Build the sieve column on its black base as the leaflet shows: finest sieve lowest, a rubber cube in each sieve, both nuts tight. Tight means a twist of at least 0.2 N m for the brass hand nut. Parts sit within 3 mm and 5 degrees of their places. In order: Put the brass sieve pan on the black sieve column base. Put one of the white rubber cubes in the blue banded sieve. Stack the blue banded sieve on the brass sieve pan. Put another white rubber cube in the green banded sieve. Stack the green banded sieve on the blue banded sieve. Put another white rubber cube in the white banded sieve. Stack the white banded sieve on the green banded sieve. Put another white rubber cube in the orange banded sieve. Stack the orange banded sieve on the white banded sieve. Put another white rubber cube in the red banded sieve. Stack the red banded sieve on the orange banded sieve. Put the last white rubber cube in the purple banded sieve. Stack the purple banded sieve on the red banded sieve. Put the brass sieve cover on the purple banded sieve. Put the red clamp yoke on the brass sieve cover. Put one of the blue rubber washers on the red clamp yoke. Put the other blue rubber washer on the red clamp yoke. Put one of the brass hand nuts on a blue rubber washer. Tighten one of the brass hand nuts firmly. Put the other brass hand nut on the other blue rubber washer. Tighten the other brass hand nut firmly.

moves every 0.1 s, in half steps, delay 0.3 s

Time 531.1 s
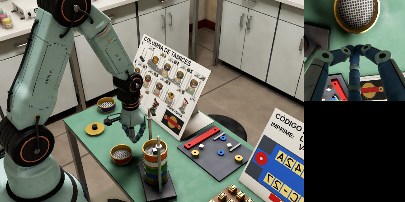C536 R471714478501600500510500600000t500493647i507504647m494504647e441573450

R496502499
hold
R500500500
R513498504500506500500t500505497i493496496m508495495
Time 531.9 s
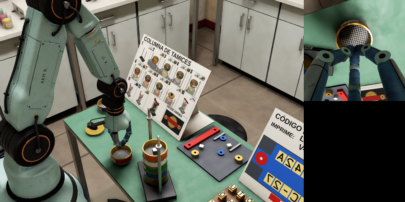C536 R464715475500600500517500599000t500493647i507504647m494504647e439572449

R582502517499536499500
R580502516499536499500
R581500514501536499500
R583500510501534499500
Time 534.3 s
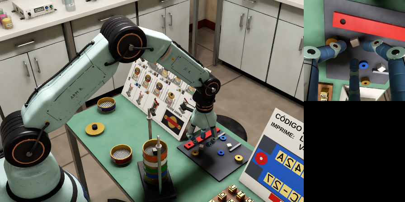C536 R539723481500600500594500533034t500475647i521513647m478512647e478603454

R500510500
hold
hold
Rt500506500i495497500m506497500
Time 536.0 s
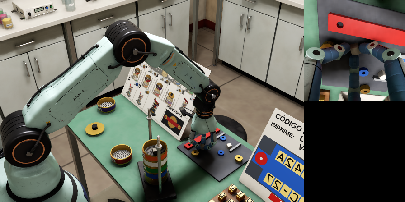C536 R539727481500600500594500533015t500484646i514509646m488507645e480605454

R508496500
R510500501
R508504500t500503499i498496498
R506502500t500501500i499499500m501500500
Rt500499500i501501500m499501500
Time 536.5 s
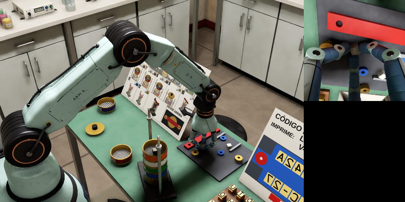C536 R540727481500600500594500533015t500484646i514509647m488507645e480605454

Rt500497500i503502500m497502500
Rt500495500i504502500m495503500
Rt500493500i506503500m492504501
Rt500495500i505502500
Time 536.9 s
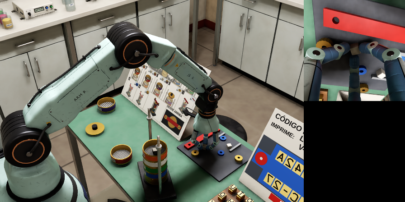C536 R541727481500600500594500533018t500482646i515510647m487507646e480606454

hold
R500498500m498501500
R500484500
R500470500500498500500i499499500m501500500
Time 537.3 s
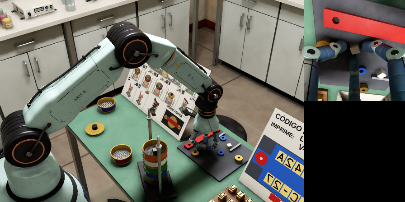C536 R541727481500600500594500533032t500475646i521513647m480511646e480606454

R497464500500492500500t500504499i495497498m505497498
R497468503499486501500t500501500i500499500m500501500
R499478504499486501500t500503499i496498499m503498499
R499488501500490500500t500500501i501501501m498501501
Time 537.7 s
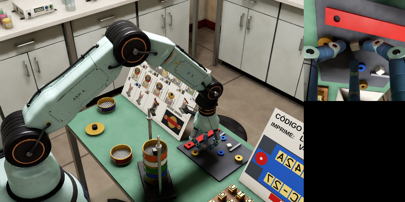C536 R541724481500600500594500533033t500475646i521513647m479512646e479604454

R500494500500494500500
hold
Ri501500500
hold
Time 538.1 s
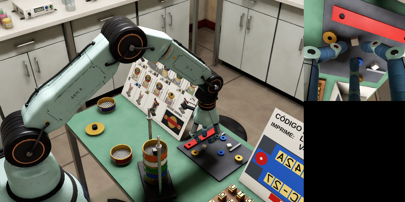C536 R541718481500600500591500542028t500478646i519511646m481511646e477601453

R500502500500502500500
R499508501500508500500
R500516503500514500500
R500526503500516500500
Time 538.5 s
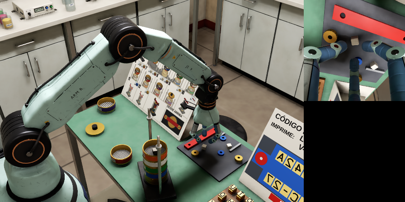C536 R541718481500600500591500542030t500477647i520511646m480512646e477601453

R500534503500512500500
R499532501
R500524500501502499500
R500514500
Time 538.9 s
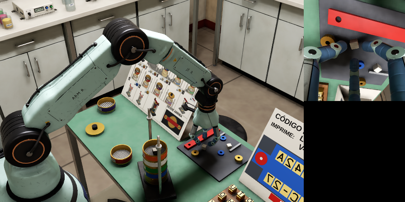C536 R541724482500600499594500533030t500477647i520511646m480512646e479604454

hold
hold
Rt500506499i496498500m504498500
hold
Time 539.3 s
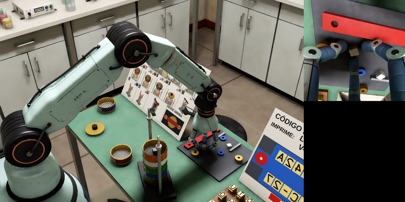C536 R541727482500600500595500532030t500477647i520511646m480512646e480606455

Rt500505500i496498500m504498500
Rt500504500i496498500m504498500
Rt500504500i496498500m504498500
Rt500501500i496497500m502499500
Rt500499500i498499500m499500500
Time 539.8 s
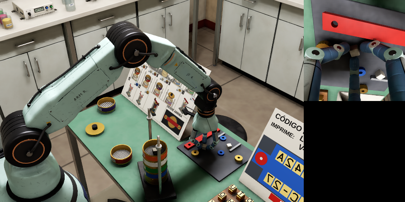C536 R541727482500600500595500532020t500483646i516509647m484510647e480606455

Rt500504498i496498497m505497497
Rt500506497i495497496m507495496
Rt500505498i496498498m506496497
Rm505496498
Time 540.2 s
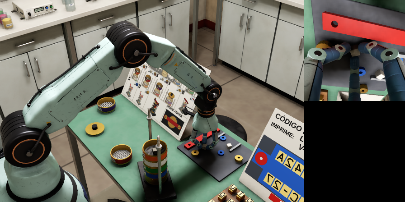C536 R541727482500600500595500532018t500484647i514508647m484509647e480606455

hold
R500498500
R500482500
R499464499
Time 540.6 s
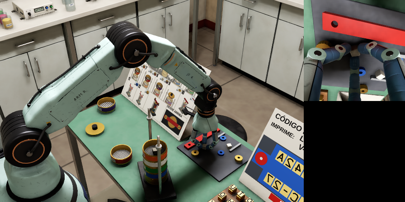C536 R541727482500600500595500532016t500485646i513508646m485509646e480606455

R499456499
R500456500
R500472500
hold
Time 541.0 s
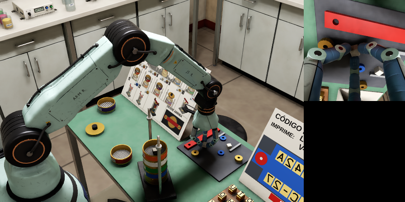C536 R541723482500600500595500532016t500485646i513508646m485509647e479604454

hold
hold
R476494500499490501500
R450486501500478500500
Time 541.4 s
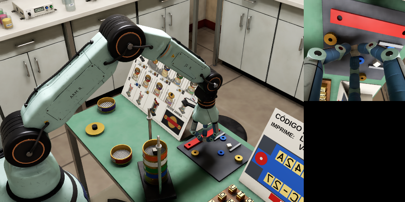C536 R540717482500600500595500532016t500485646i513508646m485509647e477600453

R432482501500472500500
R419482500499468501500
R415486502499466501500
R415490502501466501500
